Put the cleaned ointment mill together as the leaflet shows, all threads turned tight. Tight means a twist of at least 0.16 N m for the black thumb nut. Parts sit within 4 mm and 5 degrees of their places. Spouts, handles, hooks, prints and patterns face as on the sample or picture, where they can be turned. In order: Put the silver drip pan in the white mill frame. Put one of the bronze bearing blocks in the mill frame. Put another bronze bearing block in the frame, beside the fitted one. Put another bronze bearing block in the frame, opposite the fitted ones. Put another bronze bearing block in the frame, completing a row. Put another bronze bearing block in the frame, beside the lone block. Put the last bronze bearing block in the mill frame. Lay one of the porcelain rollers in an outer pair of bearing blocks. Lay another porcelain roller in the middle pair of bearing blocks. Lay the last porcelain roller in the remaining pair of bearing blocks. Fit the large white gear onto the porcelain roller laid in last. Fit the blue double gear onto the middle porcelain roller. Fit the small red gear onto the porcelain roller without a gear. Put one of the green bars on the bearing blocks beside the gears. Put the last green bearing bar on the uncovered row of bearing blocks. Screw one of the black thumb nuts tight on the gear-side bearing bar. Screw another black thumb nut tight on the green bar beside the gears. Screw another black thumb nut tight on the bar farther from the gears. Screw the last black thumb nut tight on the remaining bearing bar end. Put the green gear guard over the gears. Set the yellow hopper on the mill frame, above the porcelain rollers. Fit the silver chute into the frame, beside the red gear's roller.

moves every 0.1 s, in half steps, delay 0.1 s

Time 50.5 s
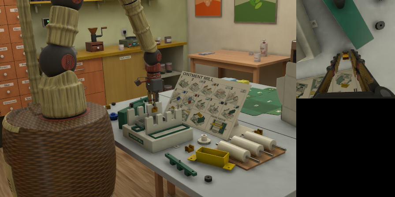C516 R501628625500600500462500592033e465469585

hold
hold
hold
hold
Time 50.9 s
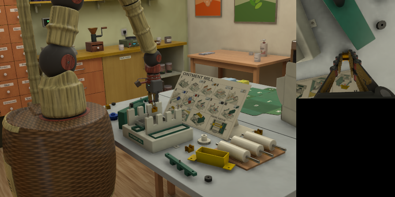C516 R501629625500600500462500592020e465469585

hold
hold
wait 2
R500494498
hold
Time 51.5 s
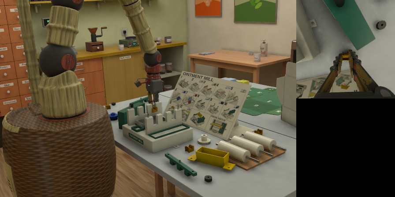C516 R501629625500600500462500592019e465469585

hold
hold
R499472496
R499446494500498500500
R497416486500494500500
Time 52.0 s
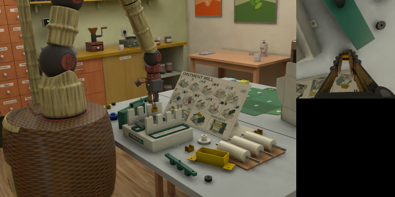C516 R501627625500600500462500592019e464468584

R489402472500492500500
R486398456500490500500
R482406440498490500500
R481418426498490500500
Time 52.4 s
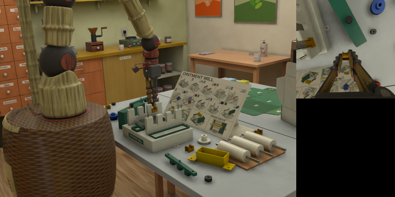C516 R499605618501600501456500590019e452452568

R477428417499490502500
R475442407499490502500
R473456402498490500500
R474482405498492500500
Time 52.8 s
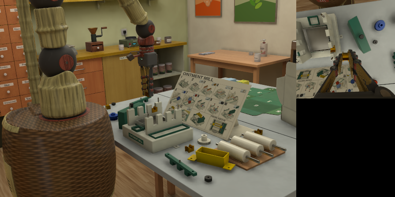C516 R495593603500600501450500587019e443445555

R475504418498492500500
R485524446496494501500
R494532473498496500500
R498522490
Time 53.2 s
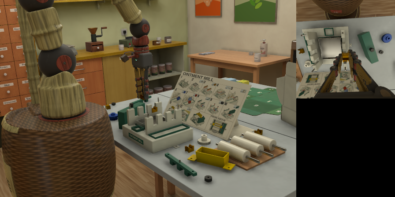C516 R490593586500600500445500584019e437442547

hold
hold
R499496496
hold
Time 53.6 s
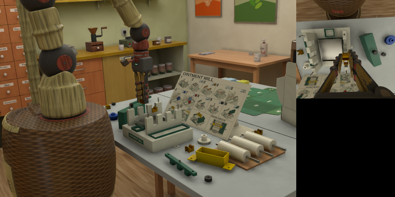C516 R489596585500600500445500583019e439443548

hold
R500500498
R500500498
hold
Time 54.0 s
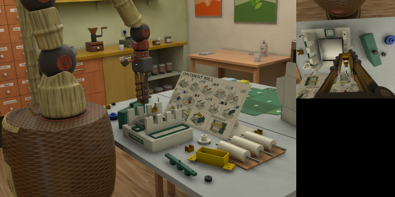C516 R490596585500600500445500583019e439443548

hold
hold
R500498498
R500504498
R500506498
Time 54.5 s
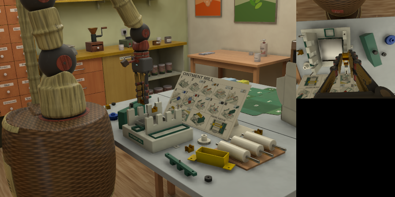C516 R490597585500600500445500583019e440443548

R500508498
R500506498
R500506498
R500506498
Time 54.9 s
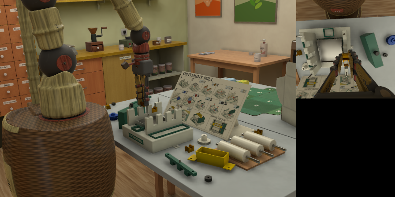C516 R490599586500600500445500583019e441444549

R500508498
R499508496
R499508496
R499508496
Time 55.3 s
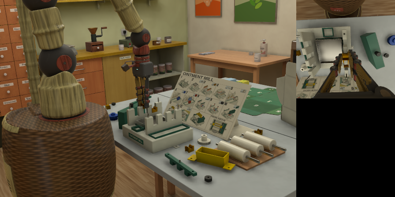C516 R490601586500600500445500583019e443445550

R500508498
R500506498
R500506498
R498506499
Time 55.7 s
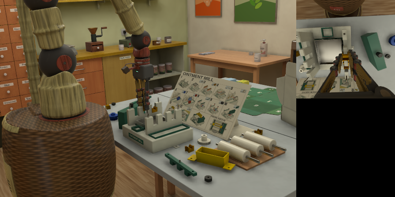C516 R490604586500600500445500583019e445446552

R498508499
R499508496
R499506496
R500506498
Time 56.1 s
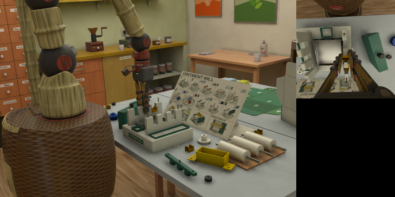C516 R490606585500600500445500583019e446447553

R500508498
R500506498
hold
hold
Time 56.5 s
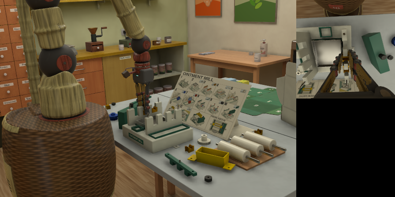C516 R490608586500600500445500583019e447448554

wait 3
R497496497
hold
hold
R500496498498500500514
hold
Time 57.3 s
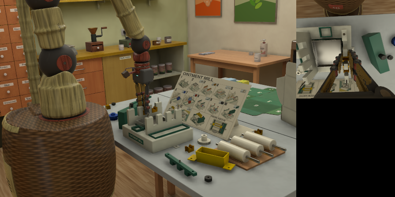C516 R490608585500600500445500583019e447448554

hold
hold
hold
hold
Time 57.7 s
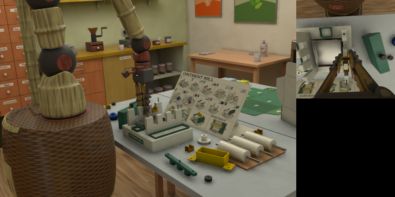C516 R490608586500600499445501583029e447448554

hold
hold
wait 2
R497476497
R499450496
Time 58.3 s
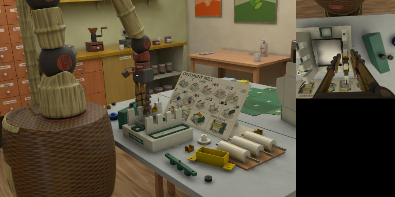C516 R490607585500600499445501583034e447448554

R504424491
R513414478500498500500
R533426455500496500500
R550450431
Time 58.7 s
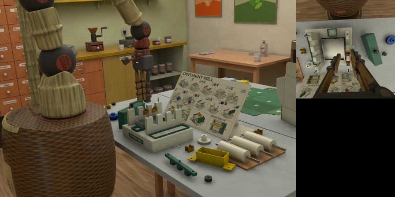C516 R493590581501600500443501582034e436441544

R561476418500498500500
R564494413500498500500
R564506413498496500500
R564516413
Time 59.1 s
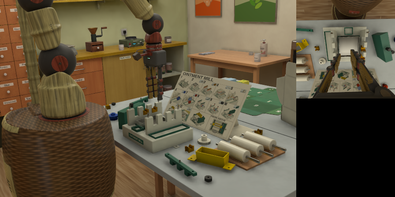C516 R506588564500600501442499581034e440441540

R562526414498498499500
R561534416498498499500
R559542419497496497500
R556552423
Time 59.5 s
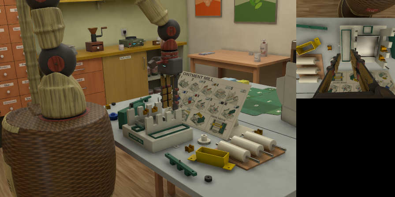C516 R520595547500600501440499580034e453445537

R549562429498496499500
R543570437
R534574451
R521574466499498496500
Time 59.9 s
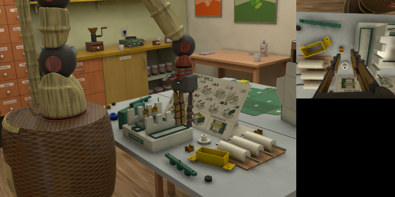C516 R529610534499600500439499579034e470454533

R510560481
R503544493498498499500
R500522498
R498506500
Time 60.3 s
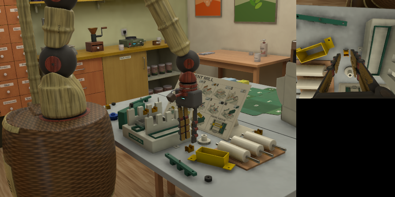C516 R531620531500600500438500578034e477460532

hold
hold
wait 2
R499498502
hold
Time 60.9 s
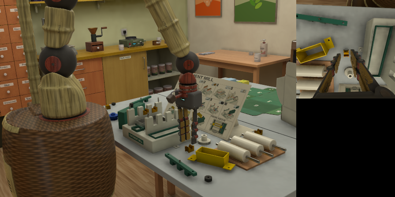C516 R531620531500600500438500578034e477460532

hold
hold
R499510502
R499524502502500500500
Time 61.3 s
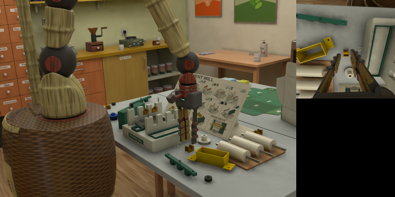C516 R531620532500600500438500578034e478460532

R497532503
R498528500500500500475
R498520500
R498514500
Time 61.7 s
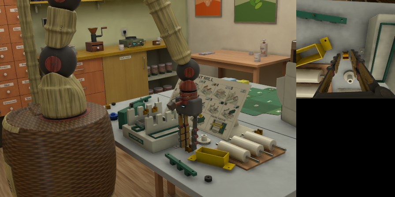C516 R531627532500600500438500578034e482464532

hold
hold
hold
R498498500
hold
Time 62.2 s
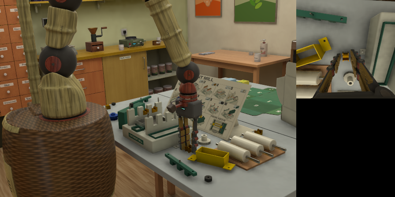C516 R531628532500600500438500578034e483466532

hold
hold
hold
hold
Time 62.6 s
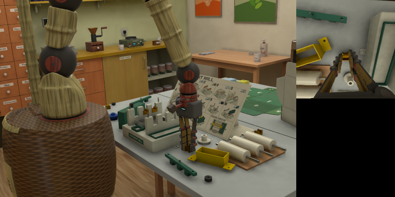C516 R531629532500600500438500578020e483466532

R496472501
R493446506500502500500
R484420518500504498500
R469408534500504500500
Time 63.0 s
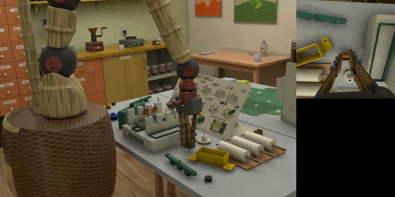C516 R530622533500600500438500579019e476459533

R459404546500504500500
R453410554500504502500
R446418560500506502500
R443426563
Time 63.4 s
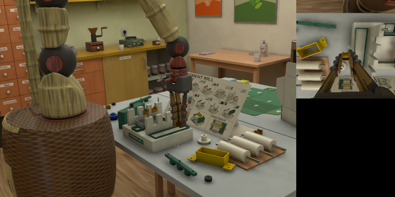C516 R523605541501600500441501580019e462450536

R443444564502504501500
R446466560502504501500
R464498541
R482522521502502501500
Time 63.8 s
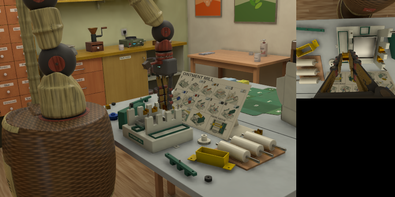C516 R511593554501600499443501582019e446443539

R493522506
hold
R498496499500500500500
R498496499
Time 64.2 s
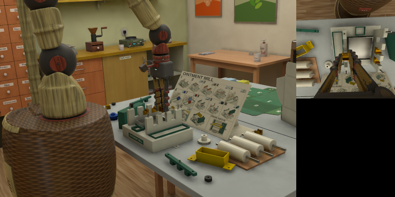C516 R509597557500600500444500583019e447444540

hold
hold
hold
R499496496
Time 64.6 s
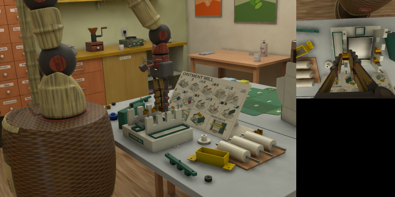C516 R509597557500600500444500583019e448444540

hold
hold
hold
R500500498
R500504498
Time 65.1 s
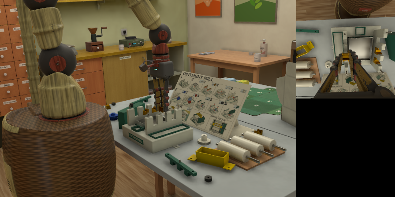C516 R509597557500600500444500583019e448444540

R498508499
R498508499
R498508499
R500506498
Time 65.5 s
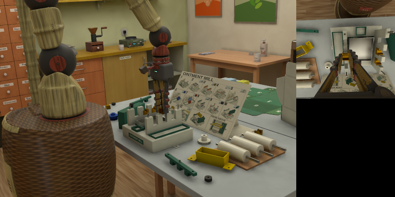C516 R509599557500600500444500583019e449445541

R500508498
R500508498
R500508498
R500506498
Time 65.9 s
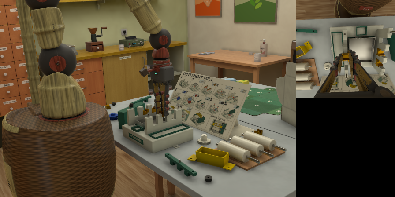C516 R509601557500600500444500583019e451446541

R500506498
R500508498
R500508498
R500508498
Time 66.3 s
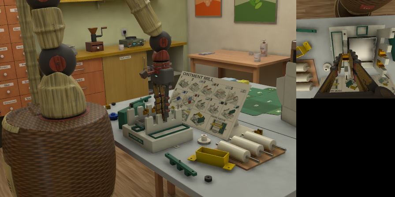C516 R509604557500600500444500583019e453447542

R500508498
R498508499
R500508498
R500506498
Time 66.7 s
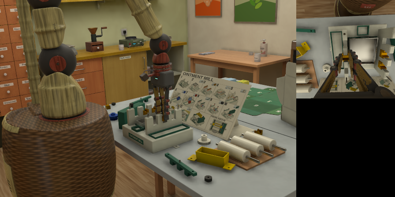C516 R509606557500600500444500583019e455448542

R500506498
R500508498
R500506498
hold
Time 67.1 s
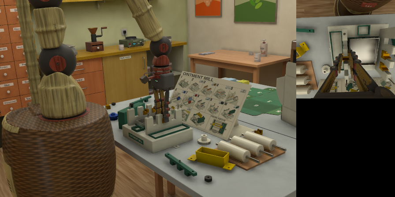C516 R509608557500600500444500583019e456449543

R500496498
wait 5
R500498498500500500514
hold
hold
hold
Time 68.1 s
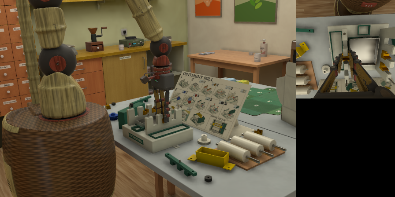C516 R509608557500600500444500583022e457449543

hold
hold
hold
hold
R498474499
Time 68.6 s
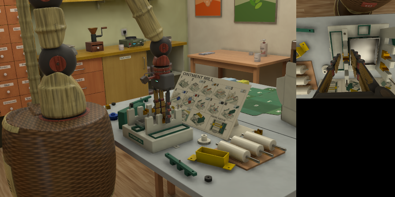C516 R509608557500600500444500583034e457449543

R494448501
R483430514500502500500
R466432530500506500500
R447450553500508500500
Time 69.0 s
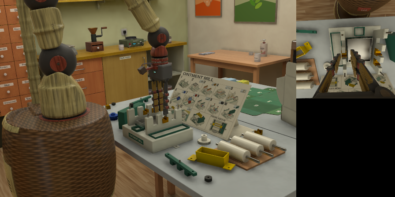C516 R506596560501600500446501584034e444443541

R430474570500508502500
R421490576500508502500
R421496576500508502500
R421500576502508501500
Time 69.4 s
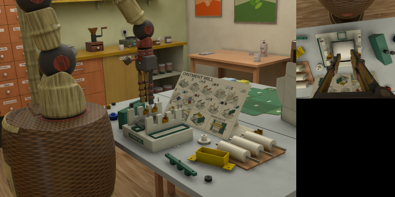C516 R490592576501600499451502587034e434441542

R421504576502508501500
R419506574503508503500
R419508576503508503500
R421510576502508501500
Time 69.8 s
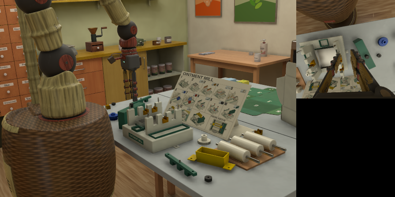C516 R473594592501600499456502590034e430441546

R421512576502508501500
R421514574503508503500
R421514574503508503500
R421516574505508503500
